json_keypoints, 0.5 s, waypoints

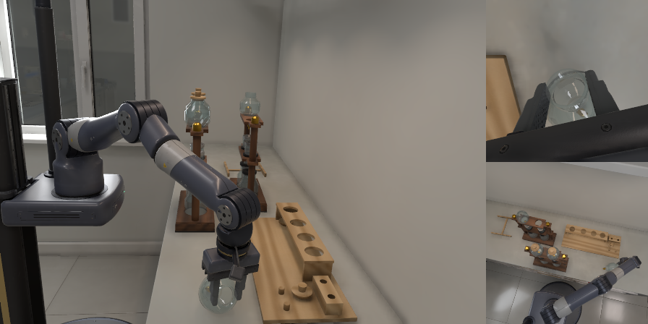R 498 -458 890, -5 15 -99, -95 -31 0, 45. Base. Camera 432 -1152 1399, 12 95 -28, 99 -11 5
{"arm": {"points": [503.8, -475.8, 1008.6, 528.7, -448.1, 889.9, 466.4, -468.1, 890.2]}, "base": [0.0, 0.0, 0.000]}

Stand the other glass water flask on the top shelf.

{"arm": {"points": [504.0, -474.4, 1024.5, 524.4, -448.5, 905.9, 472.0, -465.2, 906.0]}, "base": [0.0, 0.2, 0.000]}
